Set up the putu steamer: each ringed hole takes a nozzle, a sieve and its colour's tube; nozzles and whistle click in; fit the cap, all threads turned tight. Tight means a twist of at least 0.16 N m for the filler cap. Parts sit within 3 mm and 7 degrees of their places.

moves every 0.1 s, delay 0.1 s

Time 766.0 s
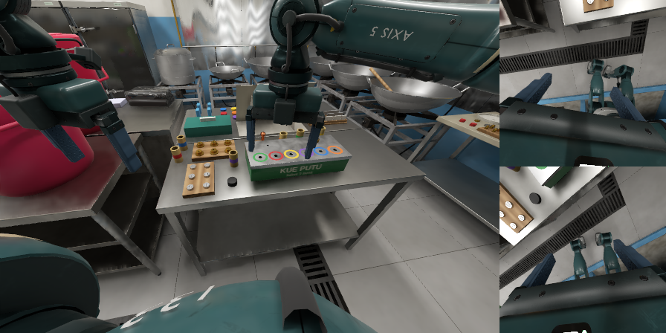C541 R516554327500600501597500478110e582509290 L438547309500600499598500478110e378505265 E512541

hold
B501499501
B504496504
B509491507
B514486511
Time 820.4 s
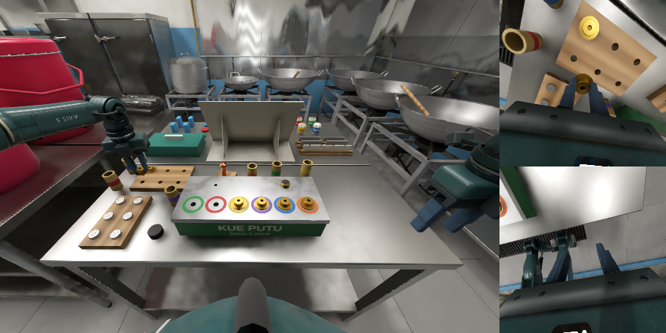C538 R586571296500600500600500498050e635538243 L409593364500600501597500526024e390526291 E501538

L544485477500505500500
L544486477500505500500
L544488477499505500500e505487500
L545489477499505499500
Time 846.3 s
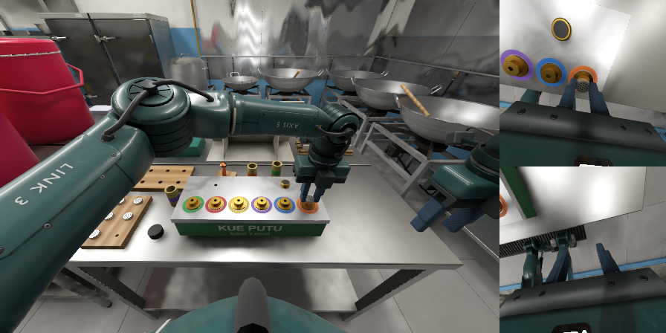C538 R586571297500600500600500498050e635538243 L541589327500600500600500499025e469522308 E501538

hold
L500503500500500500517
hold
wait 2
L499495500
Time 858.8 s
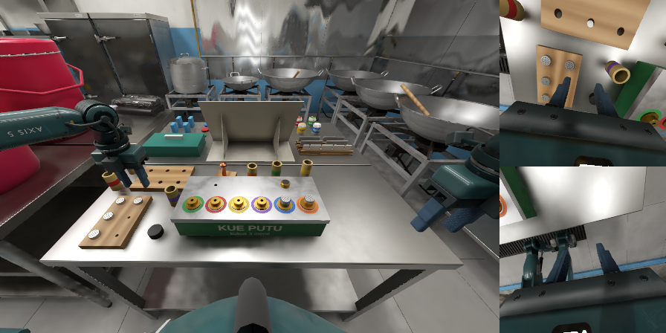C538 R586571296500600500600500498050e635538243 L411595344500600500600500498045e378529278 E501538

L488525502
L495517501
L499507500
hold
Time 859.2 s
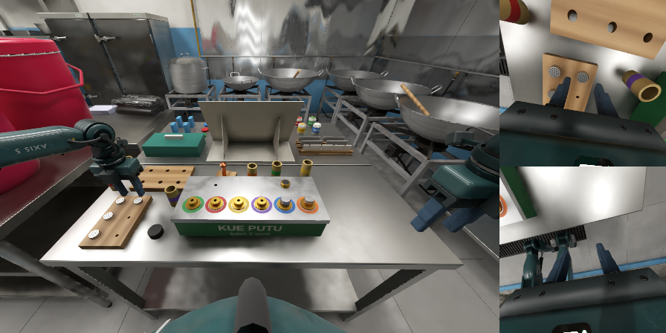C538 R586571296500600500600500498050e635538243 L406604345500600500600500498045e377532278 E501538

hold
hold
hold
L500506500
L500512501
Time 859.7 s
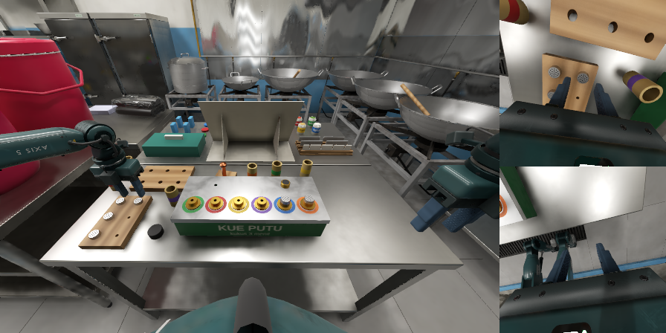C538 R586571296500600500600500498050e635538243 L406605345500600500600500499045e377532278 E501538

L500515501
L500514500500500500492
L500512500
L500508501
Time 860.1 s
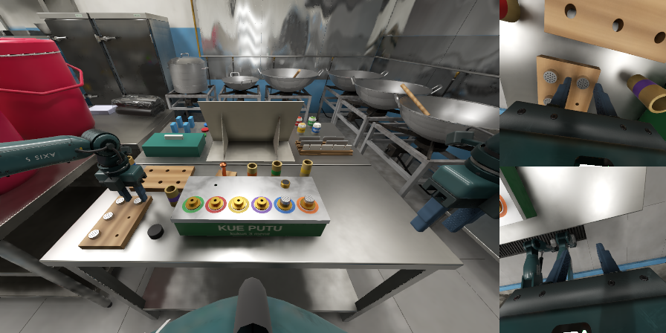C538 R586571296500600500600500498050e635538243 L406610345500600500600500499038e378534279 E501538

L500505500
L500503500
hold
hold
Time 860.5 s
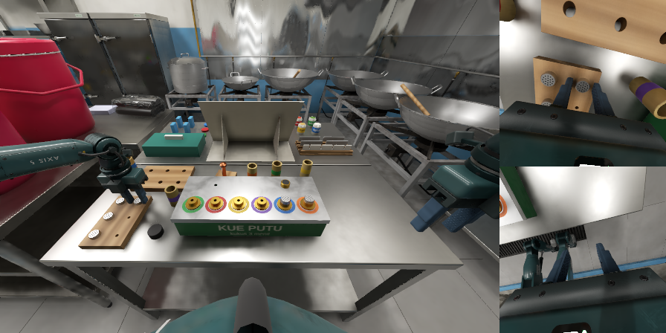C538 R586571296500600500600500498050e635538243 L406612345500600500600500499037e378535279 E501538

L500500500500500500463
hold
hold
hold
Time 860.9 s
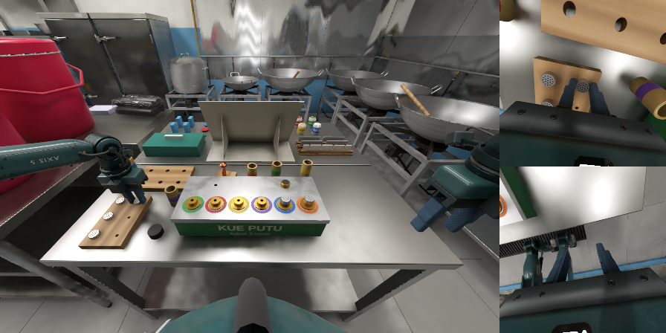C538 R586571296500600500600500498050e635538243 L406612345500600500600500499025e378535279 E501538

L500498500e501496501
L500490500
L501479500
L507468498
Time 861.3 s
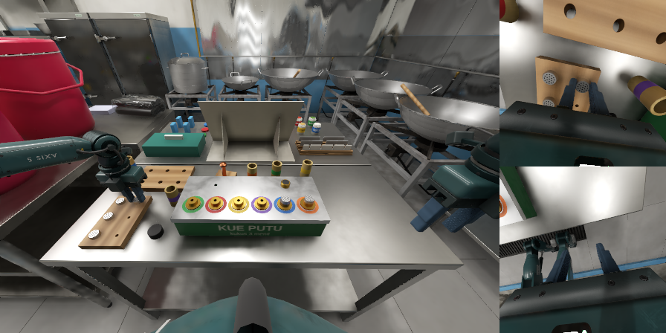C538 R586571296500600500600500498050e635538243 L406609345500600500600500498025e378533279 E501538

L515462497
L527463495
L538469493
L545475492e512485513
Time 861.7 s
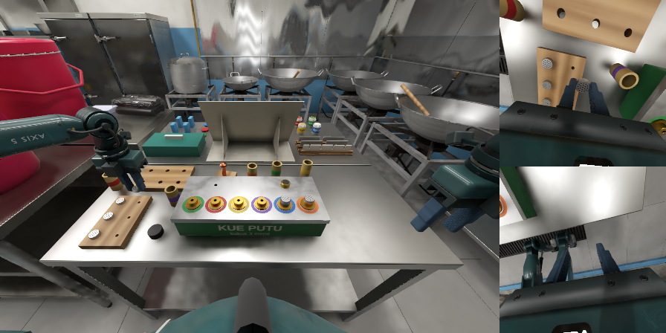C538 R586571296500600500600500498050e635538243 L417592343500600500600500499025e379528279 E501538

L548480492e515482515
L549483492e517485517
L550486492e519489519
L551488491e522488520
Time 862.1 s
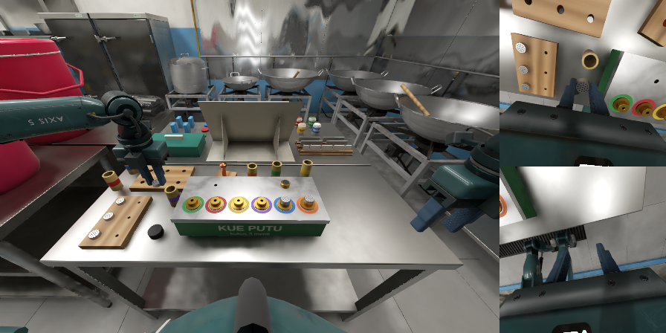C538 R586571297500600500600500498050e635538243 L436585340500600500600500499025e384522284 E501538

L551489491
L551489492
L550491492
L551492491
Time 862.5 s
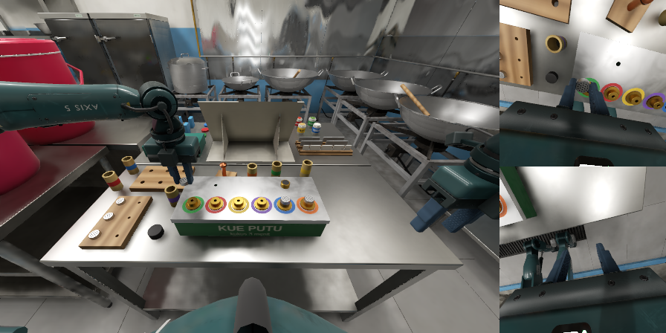C538 R586571296500600500600500498050e635538243 L461580336500600500600500499025e399516295 E501538

L551493491e536488518
L552494491e539488517
L552495492e540491516
L552498491
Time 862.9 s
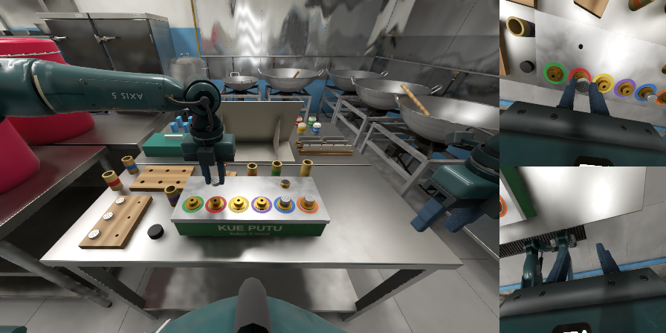C538 R586571296500600500600500498050e635538243 L484577332500600500600500499025e415512303 E501538

L551501491
L547505492
L542509493
L529513495
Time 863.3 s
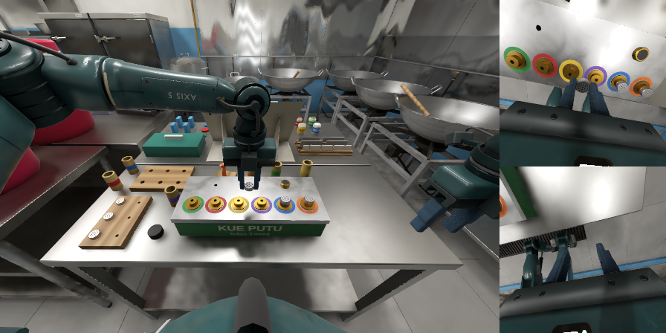C538 R586571296500600500600500498050e635538243 L504579328500600499600500499025e433512308 E501538

L517515497
L507510500
L501503500
hold
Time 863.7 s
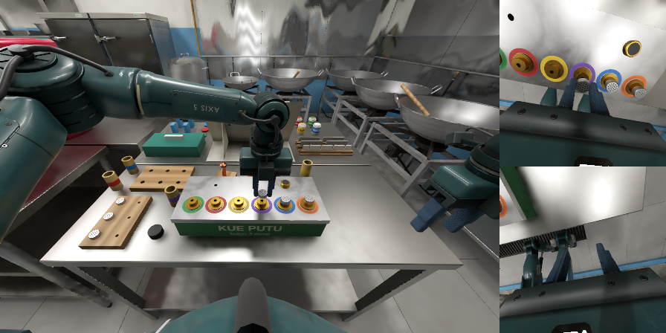C538 R586571296500600500600500498050e635538243 L509583327500600500600500499025e437514310 E501538

hold
L500504500
L500508500e502500500
L500509500
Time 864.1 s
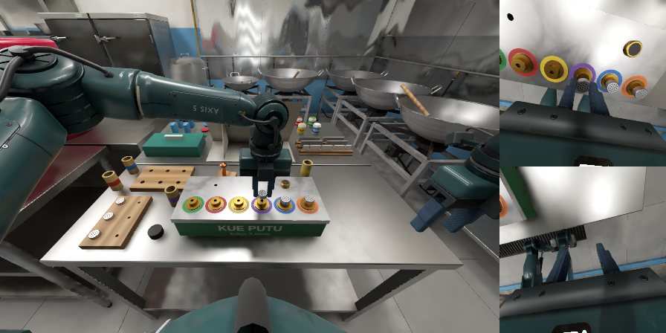C538 R586571296500600500600500498050e635538243 L509585327500600500600500499025e438514310 E501538

L500507500
L499508500
L500507500
L500505500
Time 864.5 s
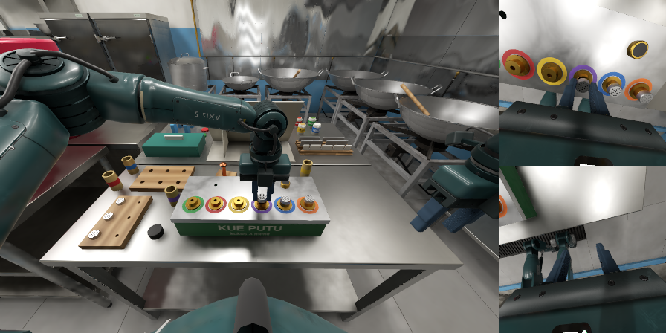C538 R586571296500600500600500498050e635538243 L509588327500600500600500499025e438516310 E501538

L500504500
hold
L500501500
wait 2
L500501500500500500517
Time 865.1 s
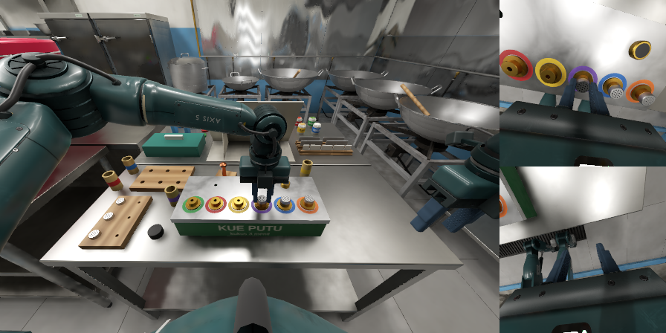C538 R586571296500600500600500498050e635538243 L509589327500600500600500499025e438516310 E501538

hold
hold
hold
hold
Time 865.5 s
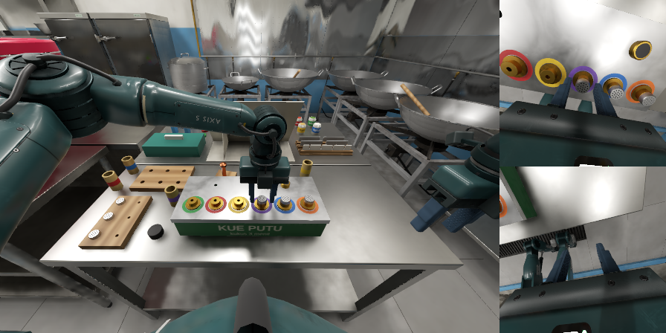C538 R586571296500600500600500498050e635538243 L509589327500600500600500499042e438516310 E501538

hold
R496500504500500500508 L500494500
R488501512500499500500 L499485500
R480503521501499499500 L490479499500500500503
R472504528501498500500e491485537 L474479498
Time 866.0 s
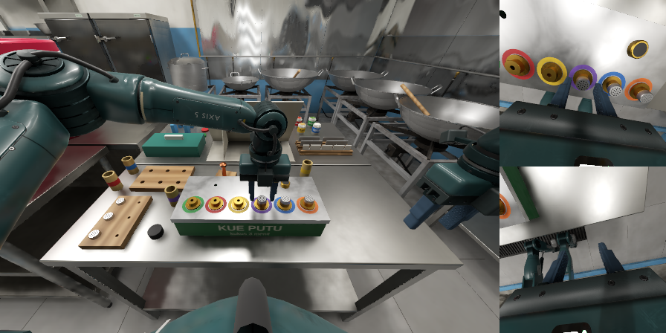C538 R584571299500600500600500499058e634537247 L509586327500600500600500499042e437515310 E501538

R468505532501498500500 L460484496
R467505533502498500500 L453491495
R467507532502498500500 L449497495e454497484
R468507532 L449501495500500501500
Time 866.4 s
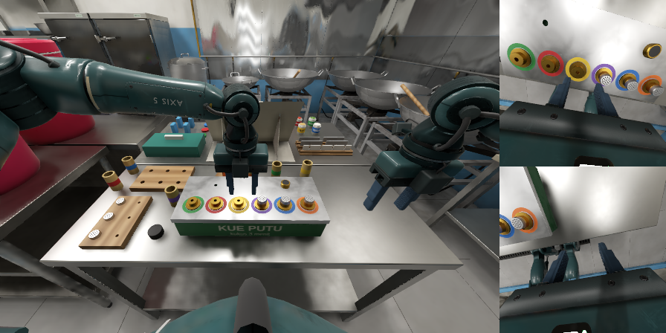C538 R569573314500600502600500502058e626530269 L491580326501600500600499499045e417511304 E501538

R468507532502498500500 L449503494
R467507533502498501500 L448504494
R467508533502498501500 L448505495
R468508533502498500500 L449506495e460509471
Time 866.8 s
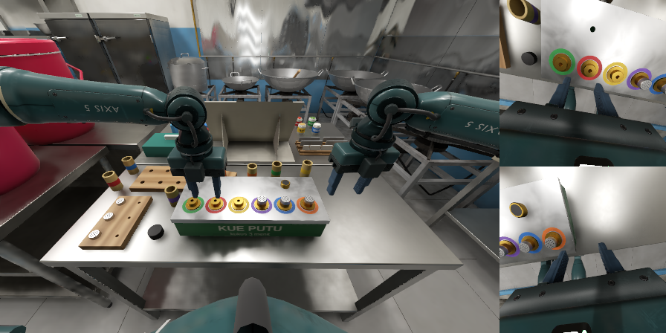C538 R557576326500600503600500504058e618529282 L471581323500600500600500498045e402514296 E501538

R468508532502498500500 L449507495e464510469
R468508532502498501500 L449507494e465514467
R468508532502498500500 L450508495e468517466
R467508533502498500500 L449508495e471518464
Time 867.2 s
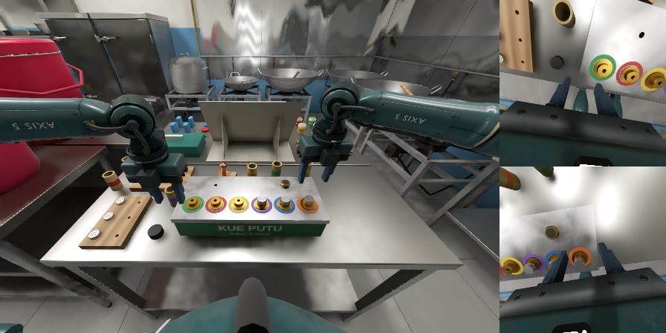C538 R541580342500600506600500507058e601529298 L446584321500600500600500498045e381521279 E501538

R468509533502498500500 L449509495e474518463
R469509533502498500500 L450509495
R468508533502498501500 L450510494
R468508532502498501500 L450512494
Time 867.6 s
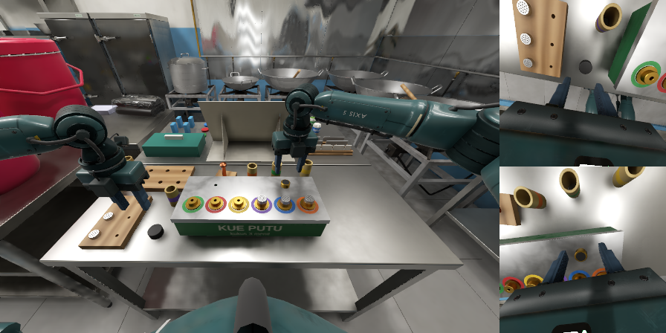C538 R528583355500600507600499510058e588530305 L426587319500600500600500498045e372527266 E501538

R468508532502498500500 L451513495
R468509533502498500500 L451514495
R469509532502498501500 L454518496
R471509530502498501500 L460522496
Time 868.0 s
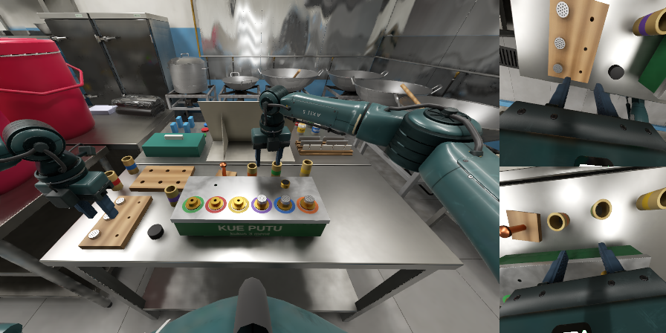C538 R512587371499600509599500513058e563534312 L402594316500600500600500498045e366538249 E501538

R476509525502498500500 L470522497
R484509517 L483521498
R492508510502499500500 L493515499
R498504505 L498507500
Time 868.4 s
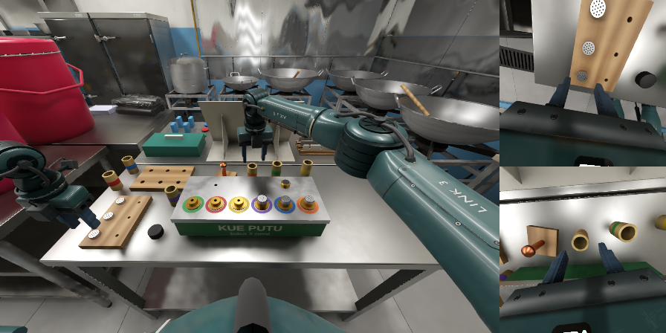C538 R504591379499599511599500515058e548537312 L391602315500600500600500498045e366541245 E501538

hold
hold
hold
L501505500
L502511500
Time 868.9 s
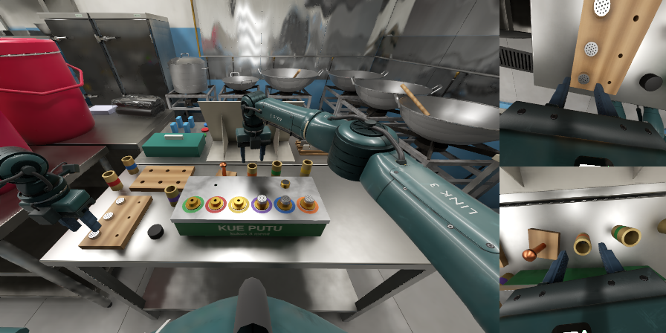C538 R503592380499599512599500516058e547538312 L391604315500600500600500498045e366541245 E501538

L501513500
L500512501500500500492
L500511501
L500509500
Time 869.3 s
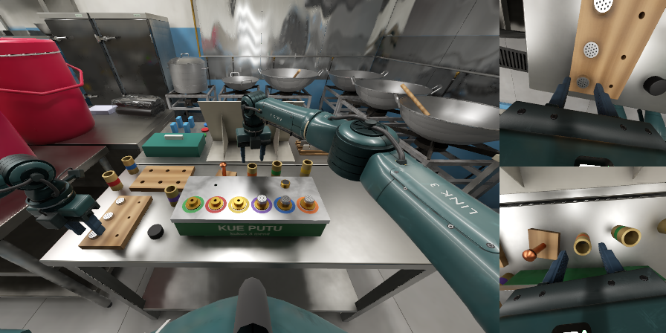C538 R503592380498599512599500516058e547538312 L391609315500600500600500498041e366541246 E501538

L500506500
L500503500
hold
hold
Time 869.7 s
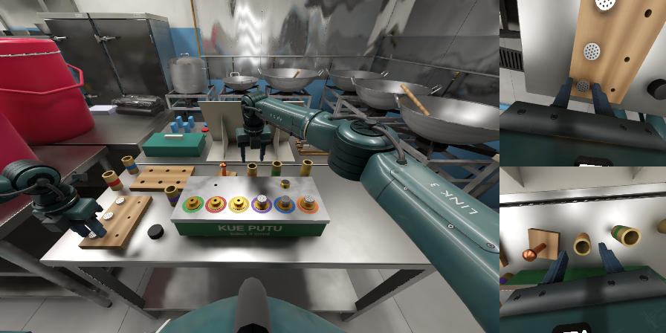C538 R503592380498599512599500516058e547538312 L391612315500600500600500498037e366541247 E501538

L500500500500500500463
hold
hold
hold
hold
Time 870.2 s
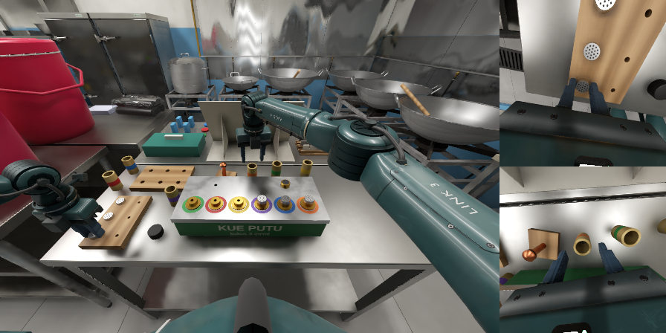C538 R503592380498599512599500516058e547538312 L391612315500600500600500498025e366541247 E501538

hold
L500494500
L501484500
L507474500
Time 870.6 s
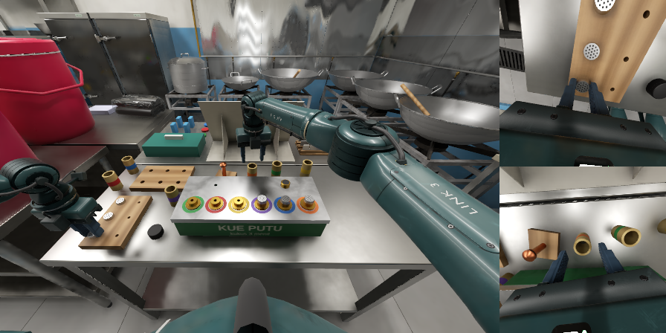C538 R503592380499599512599500516058e547538312 L391610315500600500600500498025e366541246 E501538

L518466502
L531466504
L543472505
L550478506e507481530
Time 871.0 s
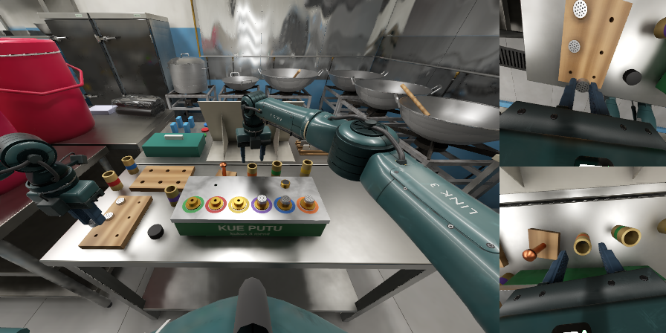C538 R503592380499599512599500516058e547538312 L401596317500600500600500498025e366539249 E501538

L552481506e511477535
L553482507e514475536
L554484507
L554485507
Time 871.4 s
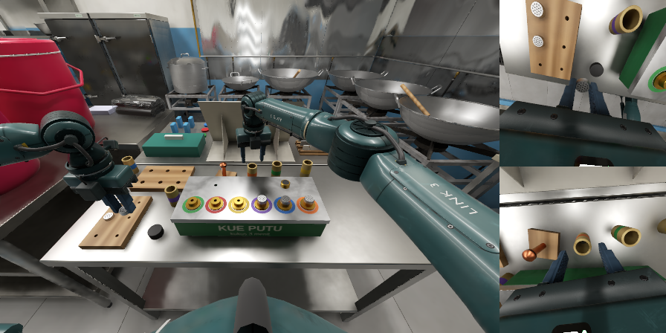C538 R503592380499599512599500516058e547538312 L427587320499600500600501498025e373527268 E501538

L554486506
L554487507
L555488507e534480537
L554489507e537480534
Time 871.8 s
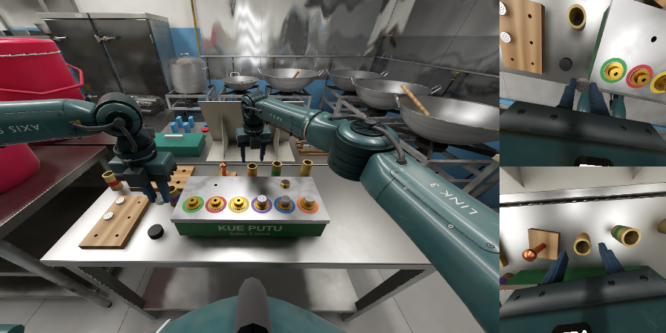C538 R503592380499599512599500516058e547538312 L451581323499600499600501499025e387518285 E501538

L555489507e540483532
L555492507e543487530
L555495507e545490527
L553499506e545494524
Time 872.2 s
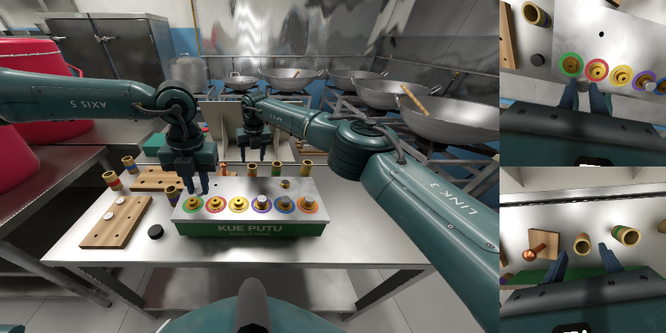C538 R503592380499599512599500516058e547538312 L475578326499600499600501499025e406512299 E501538

L550503506e543498521
L539509505e535502516
L524515503
L511513502
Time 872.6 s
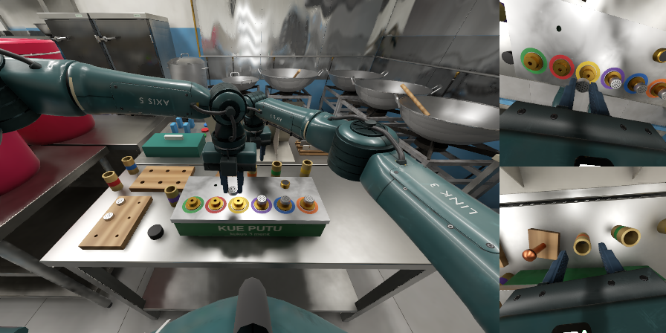C538 R503592380498599512599500516058e546538312 L491581327499600499600501498025e420512305 E501538

L504506501
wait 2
L499500500
hold
R500501500 L499501500
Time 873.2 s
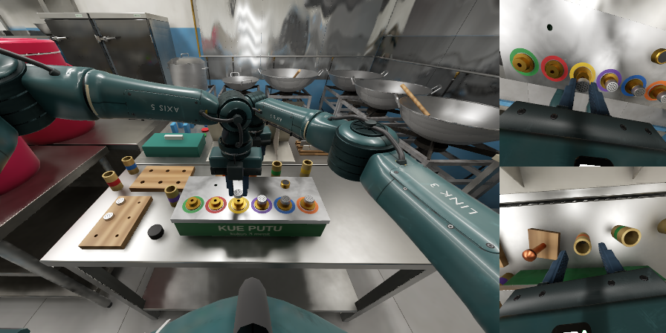C538 R503592380498599512599500516058e547538312 L493583328500600500600500499025e422514307 E501538

R499508500 L499505501
R499517500 L499509501
R499521500 L500510501
R500520500500500500492 L500509500
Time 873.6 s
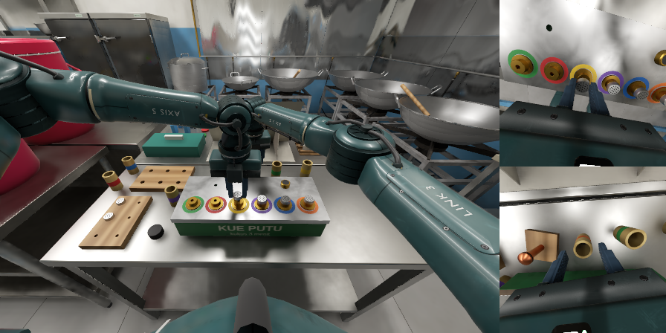C538 R503597380498599512599500516058e546540312 L493586328500600500600500499025e422515307 E501538

R500516500 L500508499
R500513500 L500507500
R500508500 L500505500
R500505500 L500504500
